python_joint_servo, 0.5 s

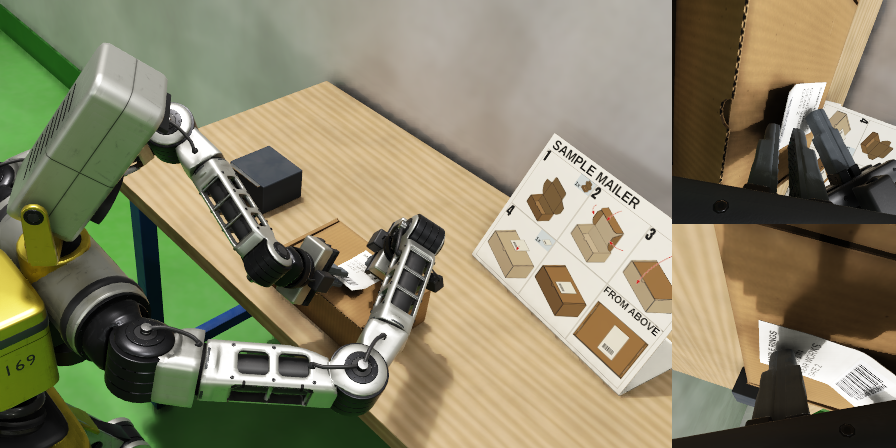R joints 78 40 -67 73 -76 75 -87, 570 -148 101, 14 61 -78, -86 -31 -40, 0. L joints 109 -17 -109 84 -121 82 21, 483 -146 111, 80 3 -60, 60 2 80, 10. Torso joints 347. Base. Camera -296 -928 1125, 54 56 -63, 76 -65 8
right.servo_j([1.362, 0.698, -1.166, 1.283, -1.318, 1.309, -1.515])
right.gripper.move(0.000)
left.servo_j([1.902, -0.292, -1.907, 1.471, -2.116, 1.424, 0.360])
left.gripper.move(0.010)
torso.move(0.347)
base.move(0.000, 0.000, 0.000)

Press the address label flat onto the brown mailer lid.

right.servo_j([1.363, 0.696, -1.171, 1.283, -1.321, 1.314, -1.509])
left.servo_j([1.986, -0.122, -1.832, 1.703, -2.048, 1.485, 0.369])
left.gripper.move(0.025)
